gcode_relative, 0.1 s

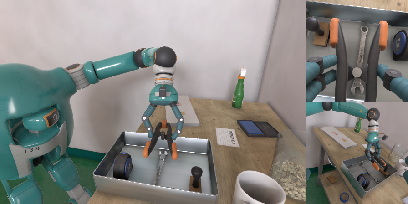R 324 -122 325, 37 88 -29, 90 -26 35, 126, tips 0 -75 146, 12 74 147, -12 74 147. L 588 167 121, 22 -42 -88, -90 -44 -1, 51, tips 0 35 145, 12 -34 147, -12 -33 147. Camera 812 -192 400, -54 75 -38, 82 57 -3

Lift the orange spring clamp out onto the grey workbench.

T2 G91 G1 X0.2 Y3.8 Z3.3 A-0.3 B-0.1 C1.4 S36.3
